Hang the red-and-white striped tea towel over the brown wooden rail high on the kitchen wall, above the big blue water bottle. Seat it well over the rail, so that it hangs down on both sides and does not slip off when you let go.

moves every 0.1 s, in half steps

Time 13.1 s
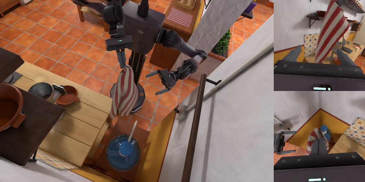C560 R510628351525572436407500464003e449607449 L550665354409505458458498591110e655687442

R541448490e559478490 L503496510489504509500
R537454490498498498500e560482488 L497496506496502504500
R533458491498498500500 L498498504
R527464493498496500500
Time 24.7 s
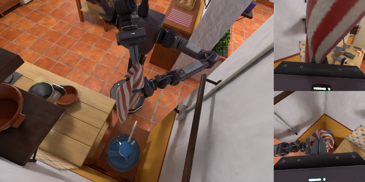C560 R521615348528571435408500460003e465602448 L518666340408500460460500592002e646655406

hold
hold
hold
hold
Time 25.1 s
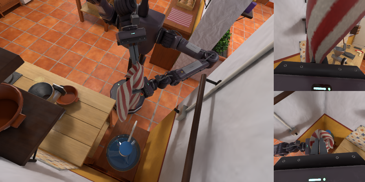C560 R521615348528571435408500460003e465602448 L518666340408500460460500592002e646655406

hold
hold
hold
hold
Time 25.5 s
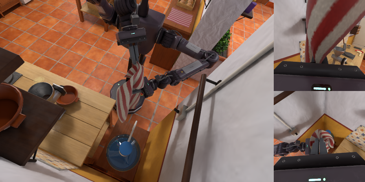C560 R521615348528571435408500460003e465602448 L518666340408500460460500592002e646655406

hold
hold
R489486529492500497500 L504480502487496495500
R478476554487500495500 L506462499473494489500
R469474563485500492500 L506454501469492485500
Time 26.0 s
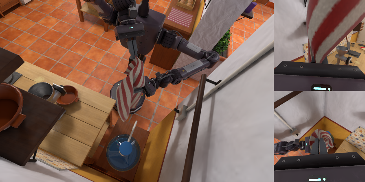C560 R519612354529566431408499461003e457602451 L519661339409500458458513590002e647655407

R470480559487500493500 L504454502469492485500
R472486551487500495500 L508454499469492485500
R475494544487500495500 L511456493469490485500
R478500538487498495500e442522530 L513458493472490483500
